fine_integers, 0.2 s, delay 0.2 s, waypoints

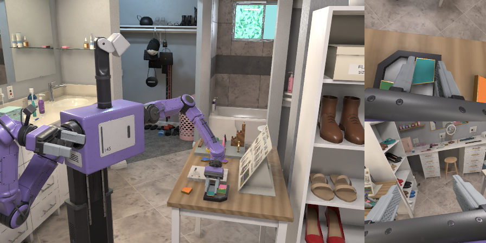R 351 -352 481, 82 55 -19, 55 -83 -2, 94. L 390 365 37, 24 -62 -74, -93 -36 0, 38. Base. Camera 1124 -834 809, -59 76 -28, 79 61 1
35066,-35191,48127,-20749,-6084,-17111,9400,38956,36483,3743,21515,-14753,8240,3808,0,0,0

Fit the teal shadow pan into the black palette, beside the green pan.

35059,-35182,48150,-20747,-6079,-17100,9400,38961,36486,3639,21600,-14656,8279,4809,3,0,7
